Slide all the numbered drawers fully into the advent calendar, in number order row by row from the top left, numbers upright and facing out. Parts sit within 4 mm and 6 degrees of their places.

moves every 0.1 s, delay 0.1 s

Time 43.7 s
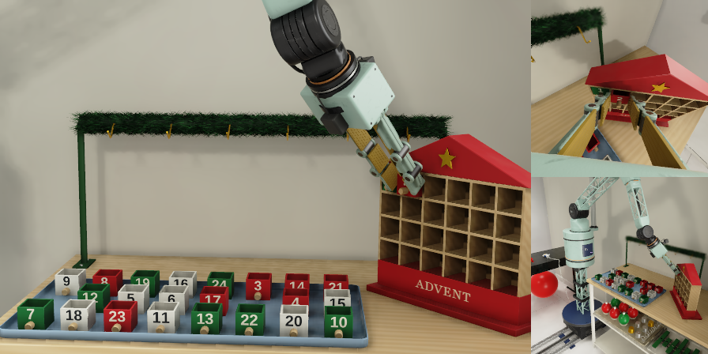C509 R558553609553574541562500421047e457387581

hold
hold
hold
R497500497
R493500495
R489501494
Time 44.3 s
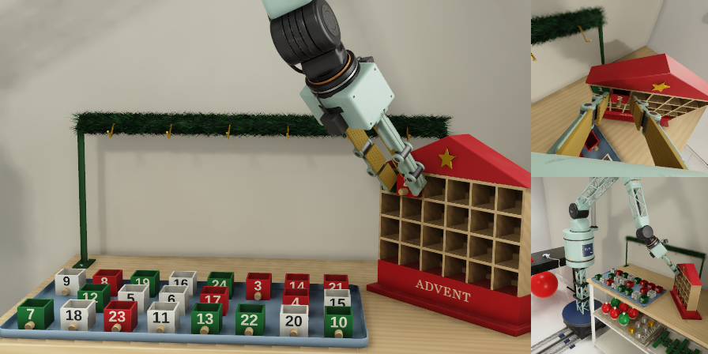C509 R557553608553574541561500421054e457386581

R486503495
R483506500
R481509506
R484511510
R490511510
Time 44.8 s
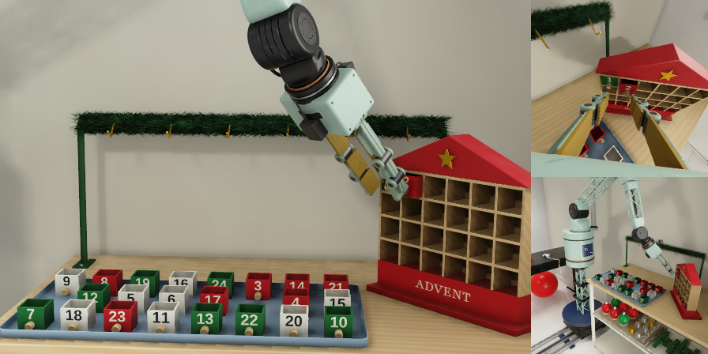C509 R548556609554574541561500421054e457386581

R498507509
R505501508
R508499507
R507499506
R506500504
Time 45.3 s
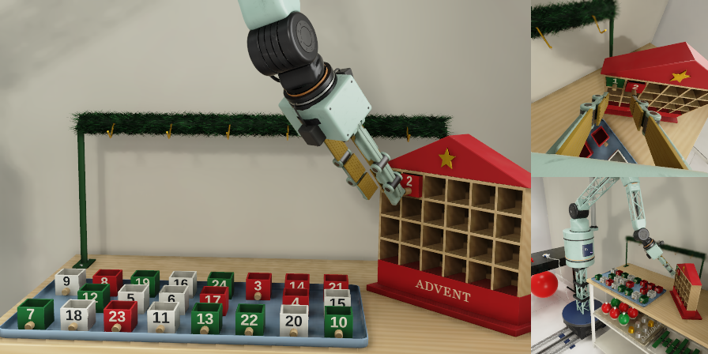C509 R550558613553574541562500421054e458387584

R504500503
hold
hold
hold
hold
R495499496
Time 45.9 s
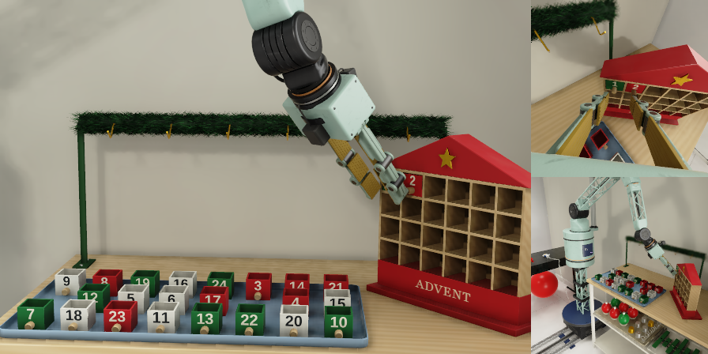C509 R551558614553574541562500421054e458387584

R489498491
R479499485
R472502483500497500500
R467507484500492500500
R466512486501487501500
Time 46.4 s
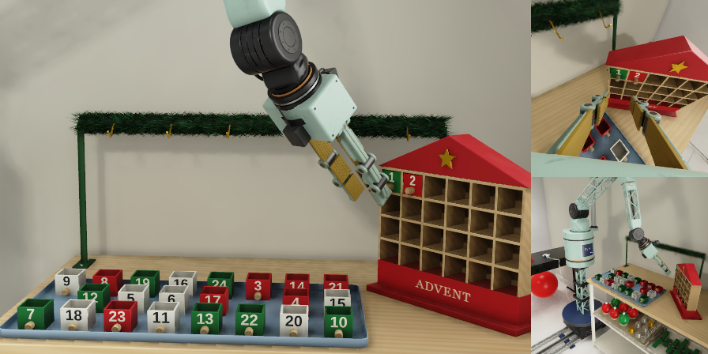C509 R539558607552574543565499424054e456385577

R465516490501483501500
R466517492501481501500
R466518493500481502500
R466520493500480502500
R467520494501480501500
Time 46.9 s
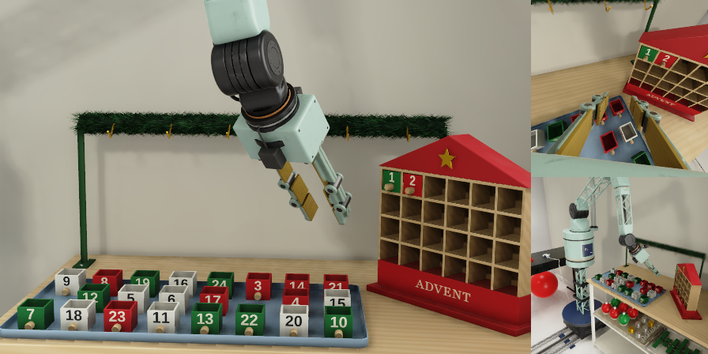C509 R520567602535574557586499449054e457392563

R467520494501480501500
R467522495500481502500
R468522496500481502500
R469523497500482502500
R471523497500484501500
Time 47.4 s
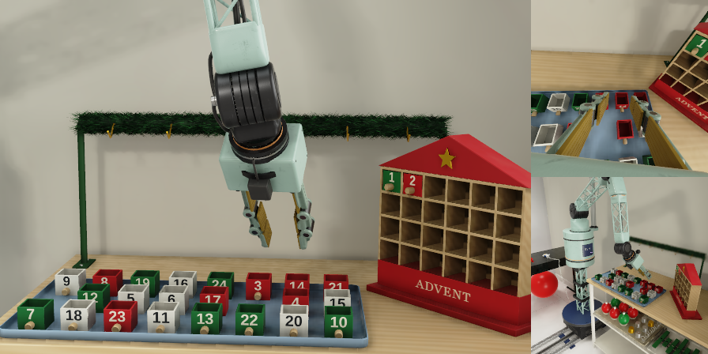C509 R503579600514574566598499480054e460402555

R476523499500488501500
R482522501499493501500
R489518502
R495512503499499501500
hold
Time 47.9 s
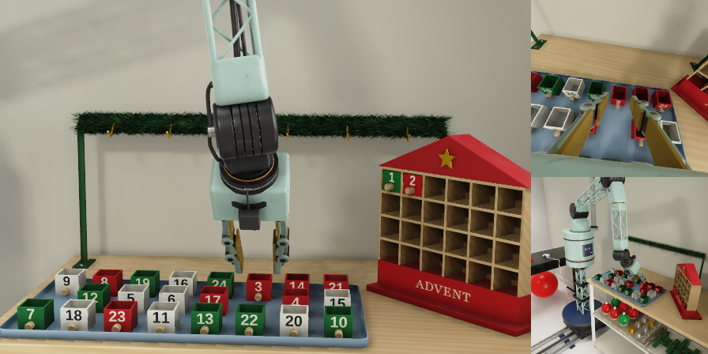C509 R495589601506574567600500492054e464411553

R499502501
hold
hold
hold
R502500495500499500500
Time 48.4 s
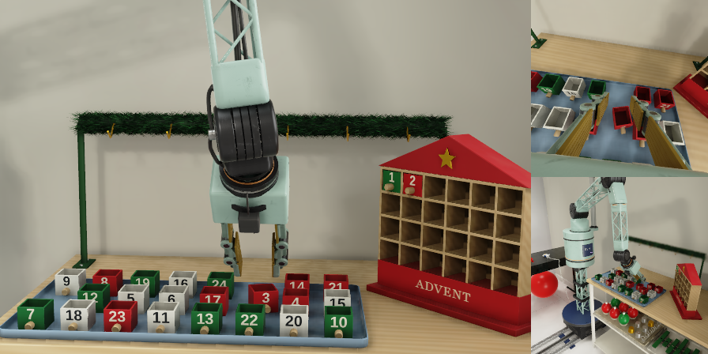C509 R495589601505575566600500492054e464411553

R504500490500497500500
R505500485500494500500
R506500483500491500500
R507500481500489500500
R507500480500488500500
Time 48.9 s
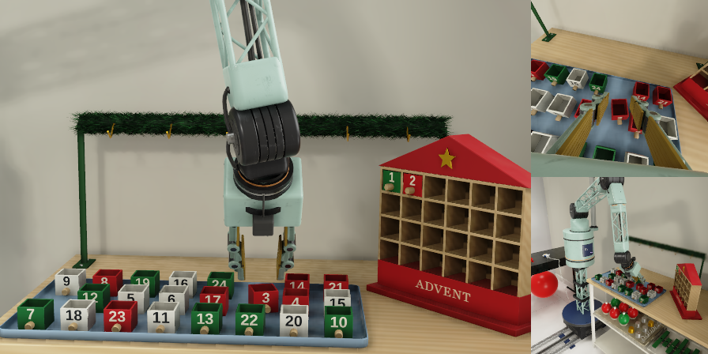C509 R497589593497574567600500505054e464414549

R506500482500490500500
R505501485500493500500
R504501489500495500500
R503500492
R502500496
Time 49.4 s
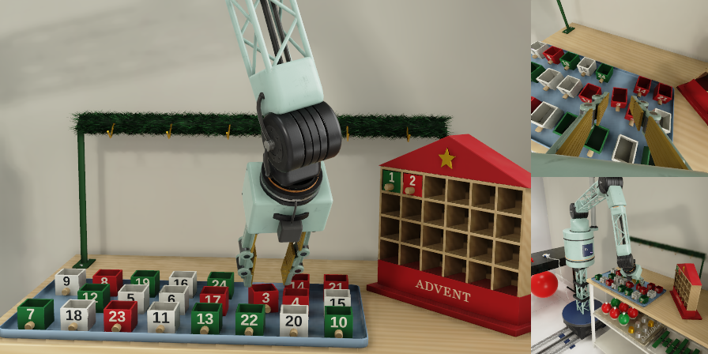C509 R500589585488574566598500518054e464419546

R501500499499500500500
hold
hold
R500498502499498500508
R500497504498495499500
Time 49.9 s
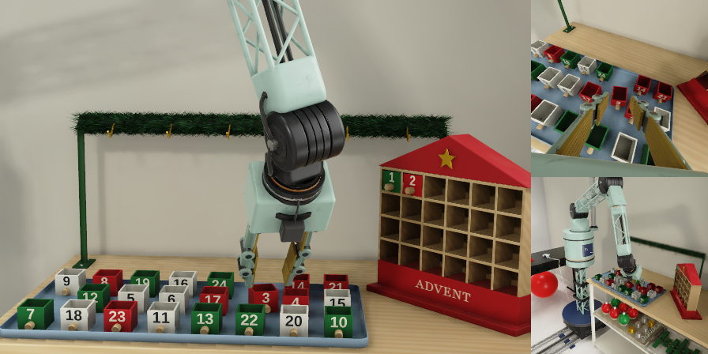C509 R500589585487575565598500519054e464418547

R500497505496491499500
R499497505495488499500
R499498505494485498500
R499498504493483498500
R500498504493482497500
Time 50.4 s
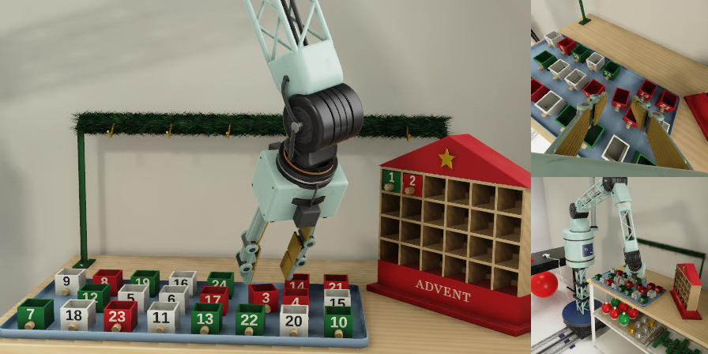C509 R499587588476581554591499541062e467415557

R500498504493482497500
R499497504493482496500
R500497504493481496500
R500498504493481495500
R500498505493482495500
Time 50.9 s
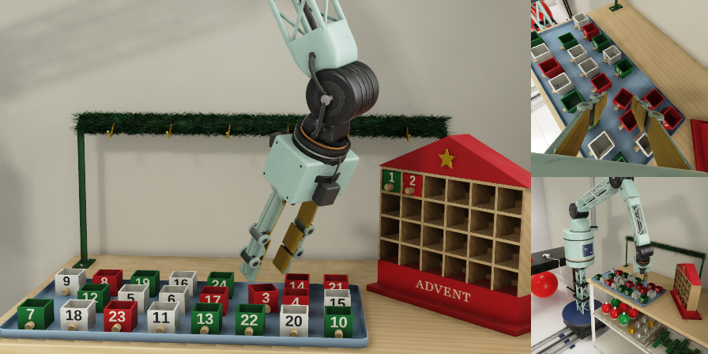C509 R499586590468588535572499569062e468410571

R499497504494482495500
R499497504494482494500
R500498504495482494500
R500498504495482494500
R500498504496482494500
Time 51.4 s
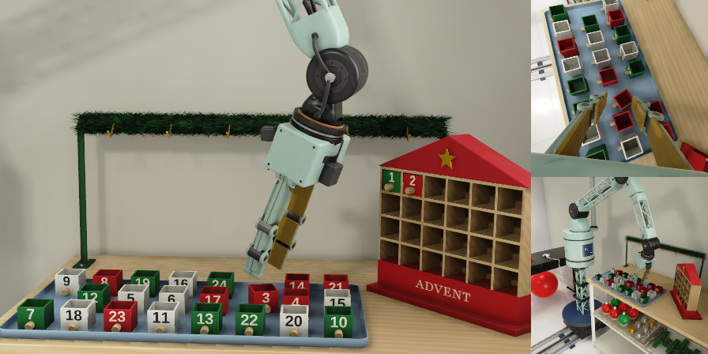C509 R499585592469594517545499589062e467403584

R500497504496482493500
R499497504497482493500
R500497504497482493500
R500497504498482492500
R500497505498483492500
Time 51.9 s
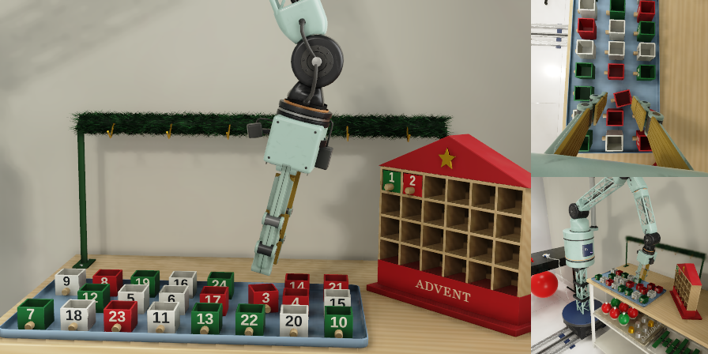C509 R499584594479598504513499599062e464396593

R500497504499484493500
R500497504500485494500
R500498504500487495500
R500497504500490496500
R500497504500493497500
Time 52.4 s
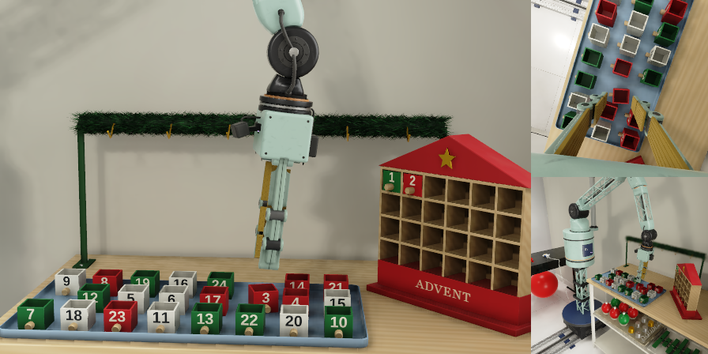C509 R499582596490599499486500599062e461390598

R500497504500496498500
hold
R500500501500499500500
hold
R500500500
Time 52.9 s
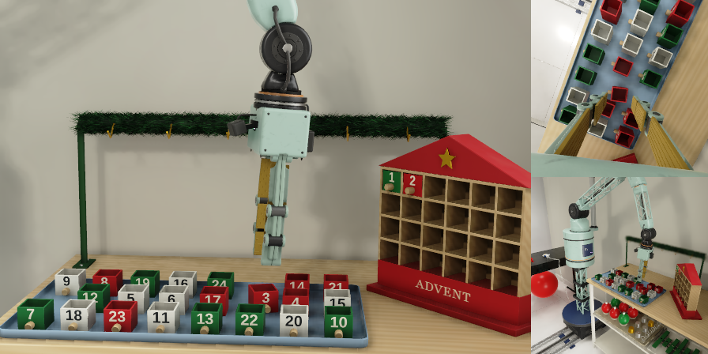C509 R499581597492600498482500598062e460389599

R500501500
R500506499
R499513499
R499520499
R498523500
R497524500500499500500
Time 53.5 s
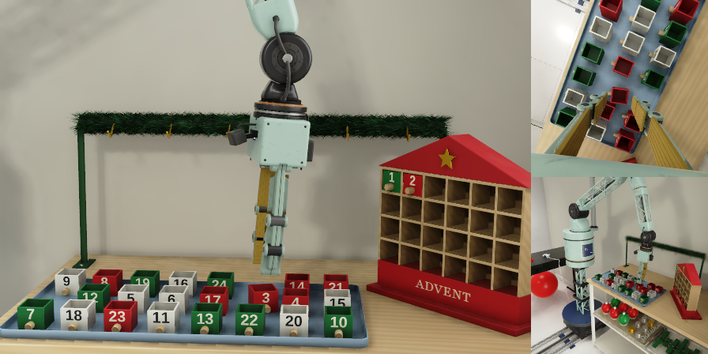C509 R499588597491600498482500598062e463395599

R498523499
R499518499
R499512500
R499505500
hold
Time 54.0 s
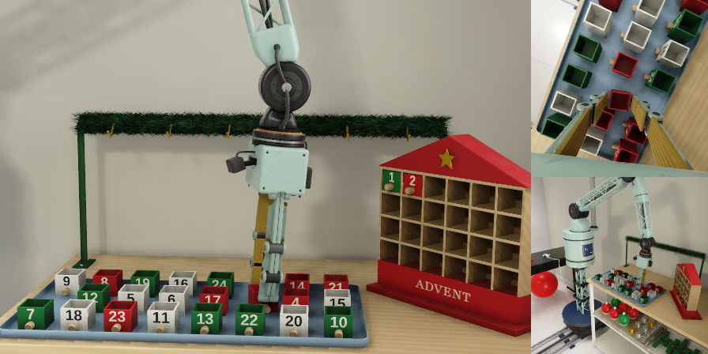C509 R498598597491600498481500598062e467402599

hold
hold
R500500500500500500460
R500500500500500500460
R500500500500500500460
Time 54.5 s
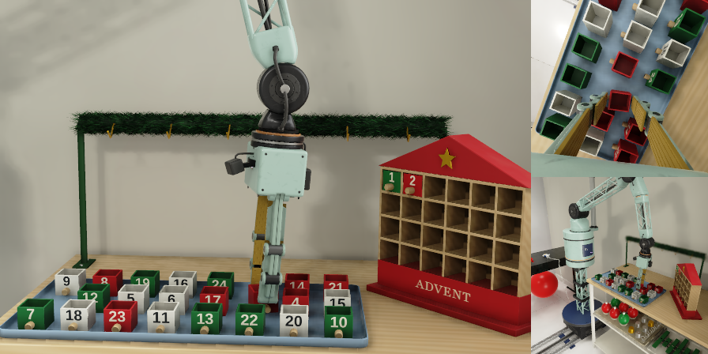C509 R498598597491600498481500598055e467402598

R500500500500500500460
R500500500500500500490
R500500500500500500490
R500500500500500500490
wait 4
R500493500
R501484500
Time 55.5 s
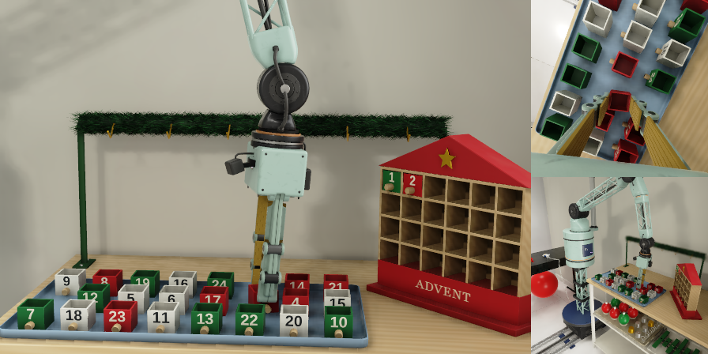C509 R498597597492600498481500598048e466401598

R505472498
R511464495500501500500
R520460490500504501500
R530461485500507501500
R540468481500511501500
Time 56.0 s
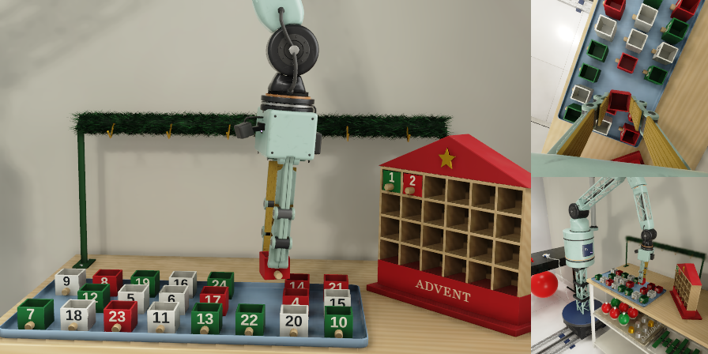C509 R506578593492600499486500599048e460388595

R545475479500514501500
R548484478500515500500
R550491477500515499500
R551500476500515498500
R551507476499515498500
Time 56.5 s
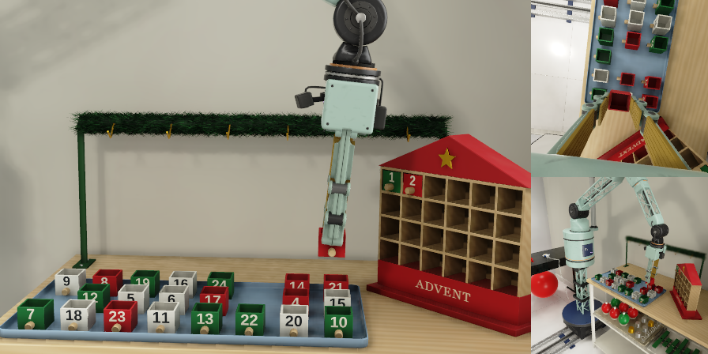C509 R532569580489599502514500599048e463396586

R548516477499515498500
R545521479499514497500
R539526481499512497500
R533528485499510497500
R525531489499508497500
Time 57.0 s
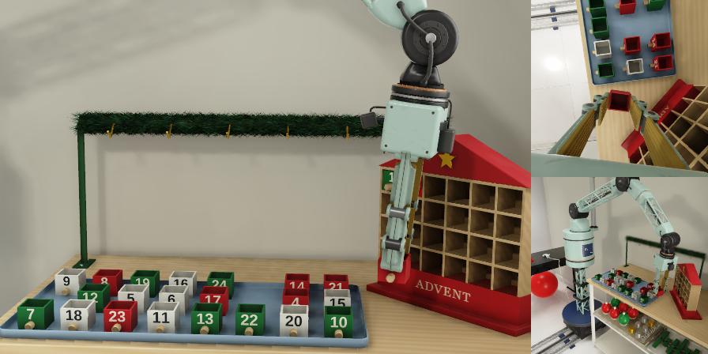C509 R554580569489599504537501593048e473420579

R519531491499505497500
R513529494
R508527496
R504523498
R502519499
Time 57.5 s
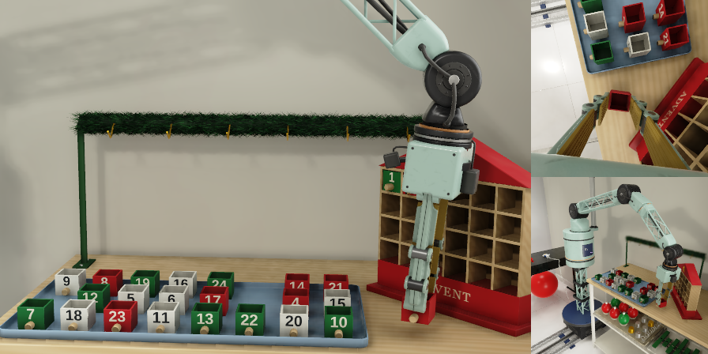C509 R560594566491600503541501591048e477436577

R500513500
R500509500
R500504500
hold
hold
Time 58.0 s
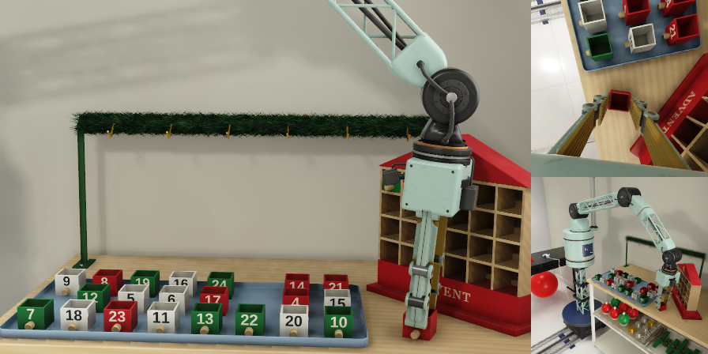C509 R560599566492600503541501591048e478438577

hold
R500500500500500500513
hold
hold
hold
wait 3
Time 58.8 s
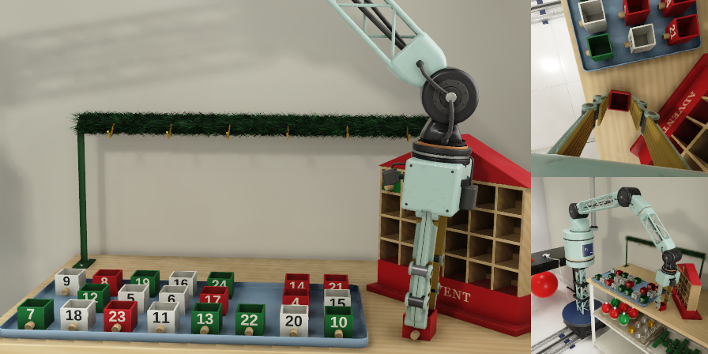C509 R560598566492600503541500591061e478438577

hold
R501496500
R501490499
R501480499
R502471499
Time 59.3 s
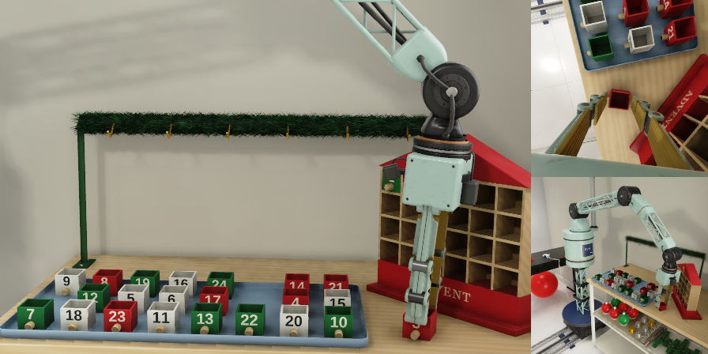C509 R561594566492600503541500591061e477435577

R502467499
R501469499
R500477500
R501484500
R500491500
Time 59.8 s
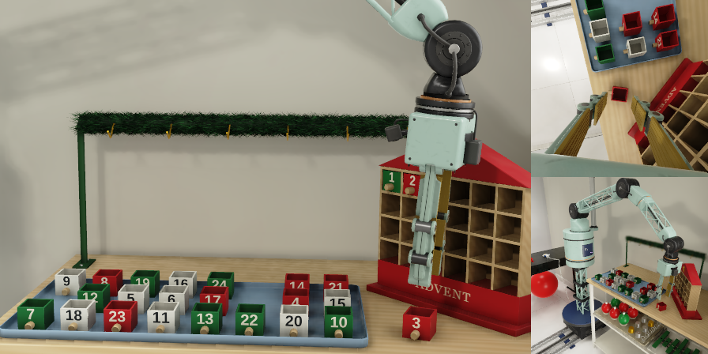C509 R561580565492600503541500591061e474424577

hold
hold
R501500500
hold
R499500499501502500492
